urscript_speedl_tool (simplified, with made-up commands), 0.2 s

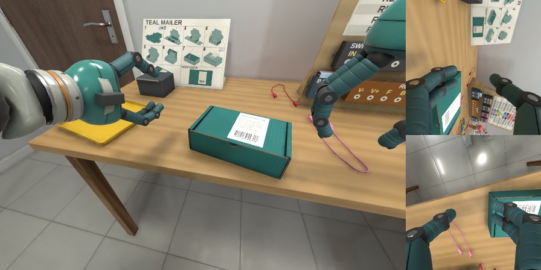R 206 119 163, 0 100 2, -91 -1 42, 53, tips 0 -36 145, 12 34 146, -12 34 146. L -104 120 303, 43 29 86, 10 -96 27, 50, tips 0 34 146, 12 -33 147, -12 -33 147. Base. Head 12 38. Camera 272, 0 62 79, 100 0 0

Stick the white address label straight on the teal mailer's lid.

halt
